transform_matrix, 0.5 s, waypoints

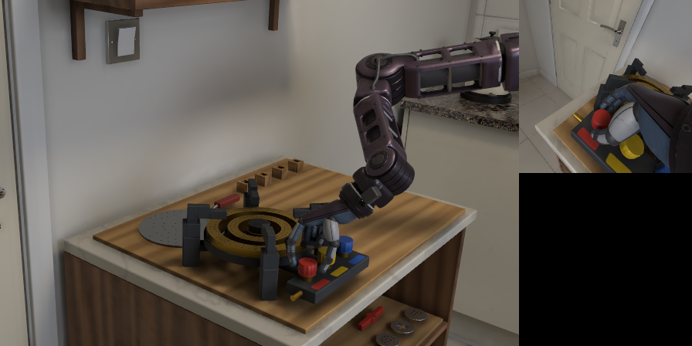R 543 -357 83, 39 8 -92, 26 -97 2, 36, tips 13 15 104, 20 64 105, 5 63 105, -8 33 55, -19 34 49. Base. Camera 1424 184 613, -75 -56 -34, -61 79 5
matrix: 0.886 0.259 0.385 0.543 0.246 -0.966 0.082 -0.357 0.393 0.023 -0.919 0.083; gripper: 0.036; thumb: 0.013 0.015 0.104; index: 0.020 0.064 0.105; middle: 0.005 0.063 0.105; ring: -0.008 0.033 0.055; little: -0.019 0.034 0.049
base: 0.000 0.000 0.000

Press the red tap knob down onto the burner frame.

matrix: 0.891 0.259 0.373 0.542 0.244 -0.966 0.088 -0.357 0.383 0.013 -0.924 0.102; gripper: 0.029; thumb: 0.013 0.022 0.104; index: 0.020 0.057 0.105; middle: 0.005 0.056 0.105; ring: -0.008 0.034 0.055; little: -0.018 0.033 0.051
